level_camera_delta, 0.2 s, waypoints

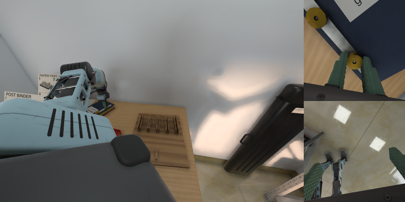R 506 227 -197, 0 100 0, 56 0 -83, 110. L -372 477 666, -1 100 -1, -15 1 99, 23. Base. Head 56 33. Camera 535, 0 54 84, 100 0 0

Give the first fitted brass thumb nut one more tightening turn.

R500500500 L500501500499508499477 B500500500
